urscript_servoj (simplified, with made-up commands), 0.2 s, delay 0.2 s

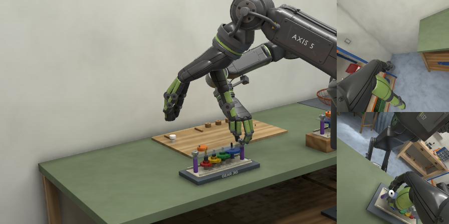R joints 93 49 -107 91 128 -83 -106, 398 -215 940, 0 0 -100, -77 64 0, 21, tips 15 28 124, 24 64 125, 6 65 125, -10 40 66, -21 39 60. L joints 60 112 -28 110 109 -81 9, 313 475 1224, 0 0 -100, -100 0 0, 96, tips 15 12 123, 21 -106 124, 4 -106 125, -13 -107 122, -28 -104 102. Torso joints 449. Base. Camera 6 1472 1517, 34 -90 -26, -94 -34 -6
right: servoj([1.6205, 0.8509, -1.8733, 1.5937, 2.2404, -1.4430, -1.8486])
right: rq_move(199)
right: set_thumb([0.015, 0.028, 0.124])
right: set_index([0.024, 0.064, 0.125])
right: set_middle([0.006, 0.065, 0.125])
right: set_ring([-0.010, 0.040, 0.066])
right: set_little([-0.021, 0.039, 0.060])
left: servoj([1.0525, 1.9627, -0.4825, 1.9248, 1.8948, -1.4078, 0.1579])
left: rq_move(0)
left: set_thumb([0.015, 0.012, 0.123])
left: set_index([0.021, -0.106, 0.124])
left: set_middle([0.004, -0.106, 0.125])
left: set_ring([-0.013, -0.107, 0.122])
left: set_little([-0.028, -0.104, 0.102])
set_torso([0.449])
set_base([0.000, 0.000, 0.0000])

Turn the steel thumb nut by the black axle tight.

right: servoj([1.6180, 0.8700, -1.8698, 1.6055, 2.2434, -1.4120, -1.8005])
right: rq_move(213)
right: set_index([0.024, 0.060, 0.126])
right: set_middle([0.006, 0.058, 0.126])
right: set_ring([-0.010, 0.040, 0.065])
right: set_little([-0.021, 0.040, 0.059])
set_base([0.000, 0.000, 0.0003])
